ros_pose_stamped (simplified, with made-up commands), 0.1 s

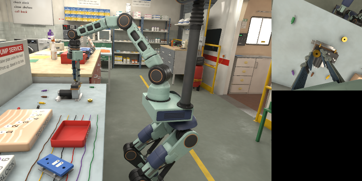R 522 -297 132, 1 -1 -100, -55 84 -1, 29. Base. Camera 397 1007 455, -21 -93 -31, -98 21 5
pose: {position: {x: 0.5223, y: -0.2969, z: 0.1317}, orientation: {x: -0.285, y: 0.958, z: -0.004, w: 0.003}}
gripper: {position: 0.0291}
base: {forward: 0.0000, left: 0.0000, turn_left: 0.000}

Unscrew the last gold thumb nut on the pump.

pose: {position: {x: 0.5213, y: -0.2971, z: 0.1317}, orientation: {x: -0.514, y: 0.858, z: -0.003, w: 0.004}}
gripper: {position: 0.0237}
base: {forward: -0.0001, left: 0.0000, turn_left: 0.000}
